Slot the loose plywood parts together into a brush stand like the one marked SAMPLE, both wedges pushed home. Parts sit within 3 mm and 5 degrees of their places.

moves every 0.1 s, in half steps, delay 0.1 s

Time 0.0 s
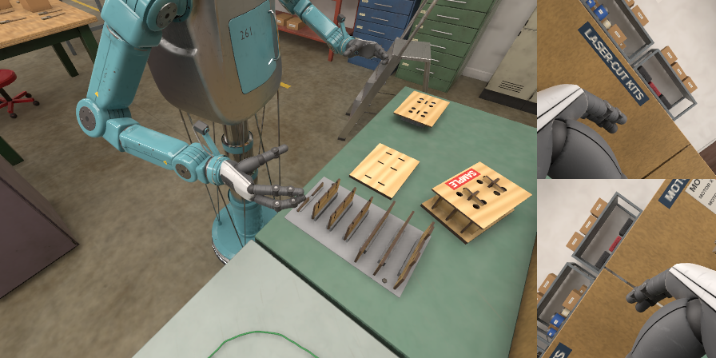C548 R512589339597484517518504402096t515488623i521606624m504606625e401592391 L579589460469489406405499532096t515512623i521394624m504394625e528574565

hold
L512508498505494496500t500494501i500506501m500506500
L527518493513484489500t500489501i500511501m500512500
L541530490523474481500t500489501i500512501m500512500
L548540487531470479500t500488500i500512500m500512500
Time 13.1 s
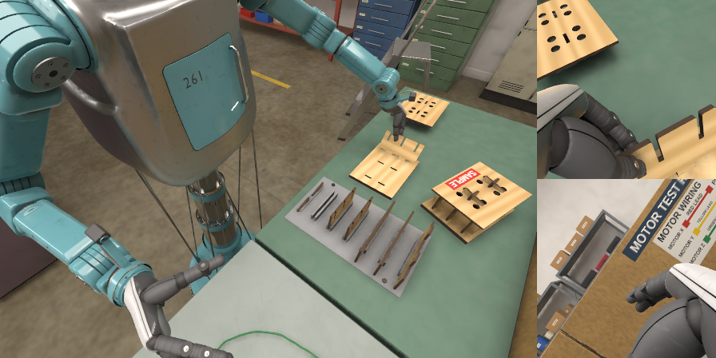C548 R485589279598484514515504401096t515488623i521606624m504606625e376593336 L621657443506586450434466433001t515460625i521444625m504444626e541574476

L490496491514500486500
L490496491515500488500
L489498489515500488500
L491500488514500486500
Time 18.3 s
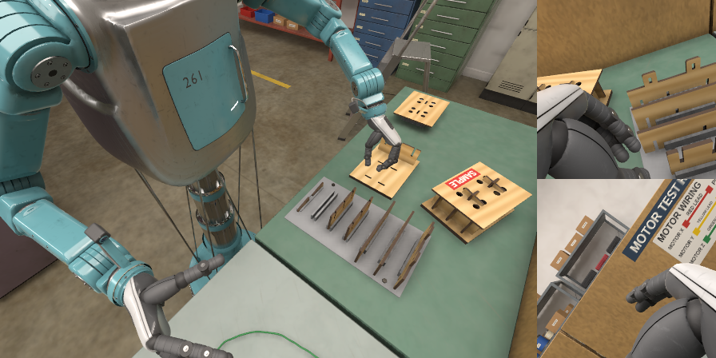C548 R485589279598484514514504401096t515488623i521606624m504606625e376592336 L575634384475592470416495554017t515469624i521437625m504437625e545568478

L461558479495516498500
L489560494497506499500
L497544499
L500524500
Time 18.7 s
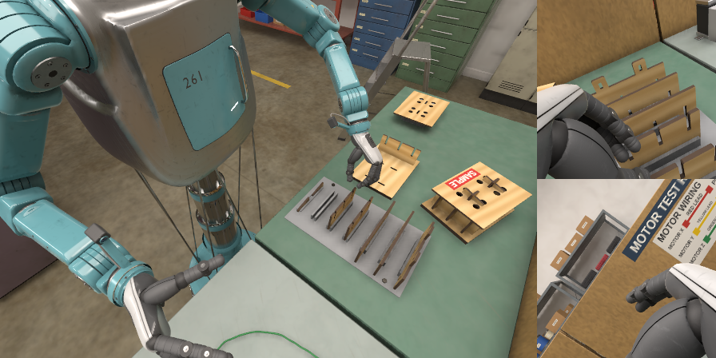C548 R486589279598484514515504401096t515488623i521606624m504606625e376593336 L564644377473592471425499567017t515469624i521437625m504437625e543573474

hold
hold
hold
L499508498
L496518495
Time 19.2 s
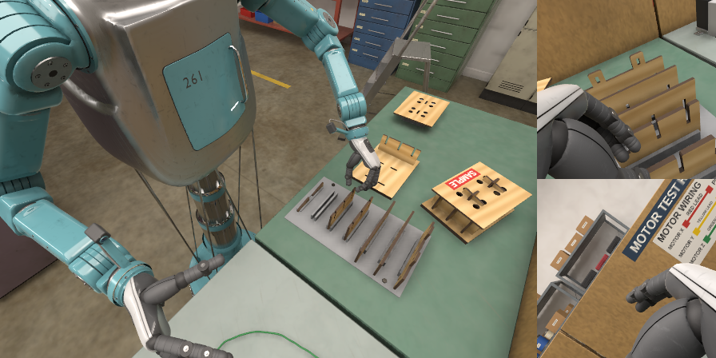C548 R485589279598484514515504401096t515488623i521606624m504606625e376592336 L564647377474592471425499567017t515469624i521437625m504437625e542575473

L491526493
L490530491
L491532488
L492530490
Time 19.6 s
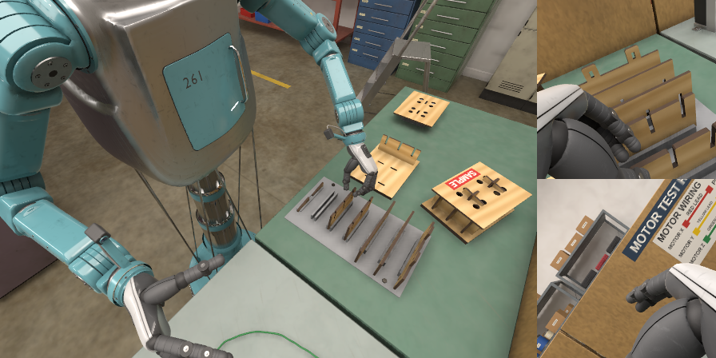C548 R485589279598484514515504401096t515488623i521606624m504606625e376592336 L563652376473592471425499567017t515469624i521437625m504437625e541578470

L493524492
L496520495
L497512497
hold
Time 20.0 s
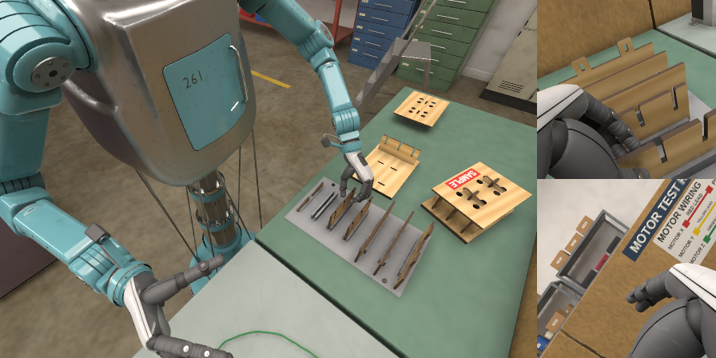C548 R485589279598484514514504401096t515488623i521606624m504606625e376592336 L561657374474592471425499566017t515469624i521437625m504437625e539581468

hold
Lt500498500i500503500m500502500
Lt500496500i500505500m500505500
Lt500496500i500505500
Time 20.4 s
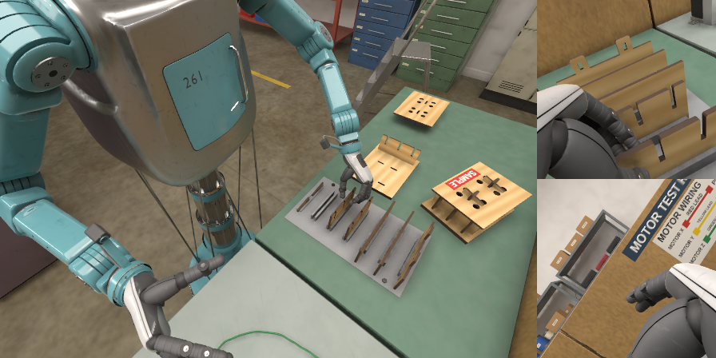C548 R485589279598484514515504401096t515488623i521606624m504606625e376592336 L561658374474592471425499567015t515469624i521439626m504438625e539582467

Lt500496500i500506500m500505500
Lt500496500i500506500m500505500
Lt500496500i500506500m500505500
Lt500496500m500505500
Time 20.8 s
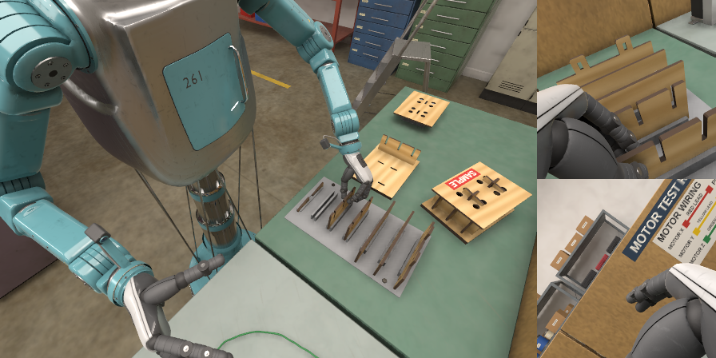C548 R485589279598484514515504401096t515488623i521606624m504606625e376592336 L561658374474592471425499567004t515464624i521445626m504444625e539582467

Lt500499500i500503499m501500500
Lt501493498i499506498m501501499
Lt502486495i499509496m500503498
Lt502483493i499511495m500505497
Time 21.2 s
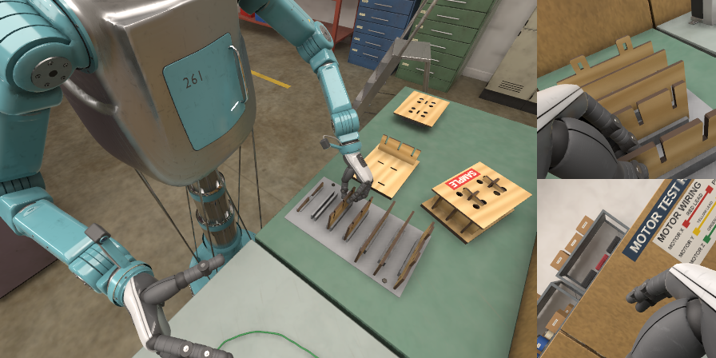C548 R485589279598484514515504401096t515488623i521606624m504606625e376592336 L561658374474592471425499566003t515464625i521447626m504445625e539581467

Lt502484494
Li499512495m500506497
Lm500505498
hold
L500498500
L500488500
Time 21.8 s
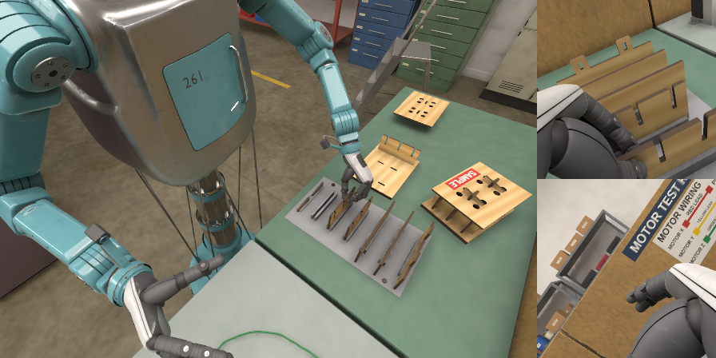C548 R485589279598484514515504401096t515488623i521606624m504606625e376592336 L561658374474592471425499566001t515463624i521447626m504446625e539582467

L500472500
L500446500
L500420500
L502392499
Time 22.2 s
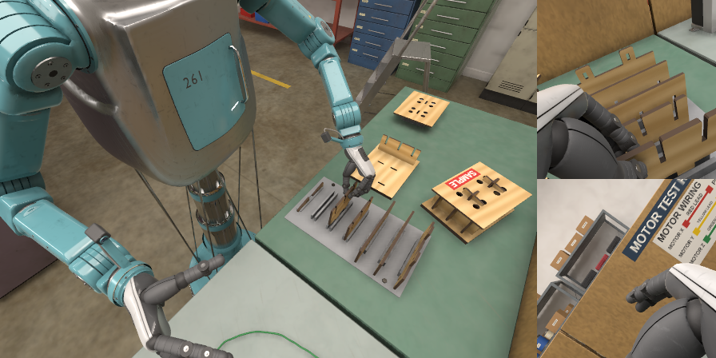C548 R485589279598484514515504401096t515488623i521606624m504606625e376592336 L561649374474592471425499566001t515463624i521447626m504446625e540579470

L504380500500498500500e526446528
L524398512497486497500
L551428525493472492500
L578462540489456487500
